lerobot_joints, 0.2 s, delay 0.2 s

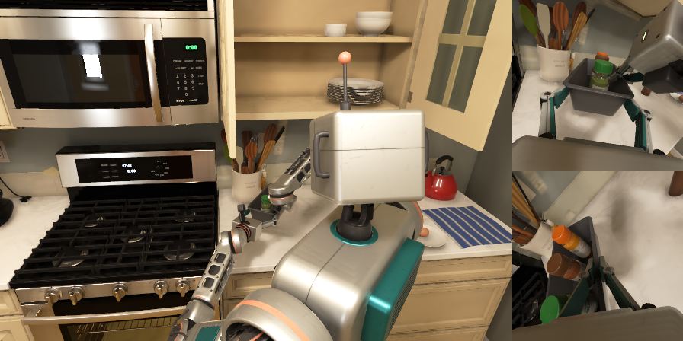R joints 126 40 -136 132 -154 122 127, 488 -408 160, 38 -67 -64, -92 -23 -30, 8. L joints 48 -1 -64 87 -132 30 -18, 518 -302 158, 24 -96 -13, -97 -24 0, 112. Torso joints 345. Camera -154 586 875, 56 -71 -43, -78 -63 1
{"right_j1.pos": 126.4, "right_j2.pos": 40.2, "right_j3.pos": -135.7, "right_j4.pos": 131.8, "right_j5.pos": -153.9, "right_j6.pos": 121.9, "right_j7.pos": 126.6, "right_grip.pos": 6, "left_j1.pos": 47.7, "left_j2.pos": -1.2, "left_j3.pos": -64.4, "left_j4.pos": 87.5, "left_j5.pos": -132.5, "left_j6.pos": 29.8, "left_j7.pos": -18.1, "left_grip.pos": 78, "t1.pos": 345.2}

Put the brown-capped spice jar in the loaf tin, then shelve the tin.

{"right_j1.pos": 142.4, "right_j2.pos": 42.5, "right_j3.pos": -132.9, "right_j4.pos": 132.1, "right_j5.pos": -144.4, "right_j6.pos": 124.9, "right_j7.pos": 113.2, "right_grip.pos": 0, "left_j1.pos": 54.4, "left_j2.pos": -3.6, "left_j3.pos": -59.8, "left_j4.pos": 94.9, "left_j5.pos": -145.2, "left_j6.pos": 42.3, "left_j7.pos": -5.7, "left_grip.pos": 69, "t1.pos": 345.7}
